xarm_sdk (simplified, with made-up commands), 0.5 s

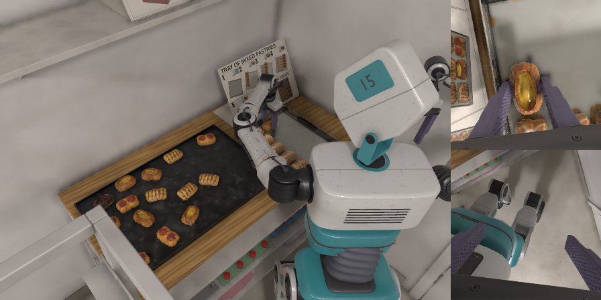R 240 -170 314, -14 13 -98, 15 -98 -16, 128. L 653 201 24, 11 -14 -98, -77 -64 0, 47. Base. Camera -651 423 1183, 70 -1 -72, -1 -100 0
right.set_servo_cartesian([239.6, -170.4, 314.5, -171.0, 7.0, 9.7])
right.set_gripper_position(850)
left.set_servo_cartesian([653.0, 201.0, 24.2, 179.8, -10.1, -50.0])
left.set_gripper_position(315)
base.move(0.0, 0.0, 0.0)

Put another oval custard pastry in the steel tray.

left.set_servo_cartesian([652.9, 201.0, 26.1, 179.8, -10.1, -50.0])
left.set_gripper_position(415)
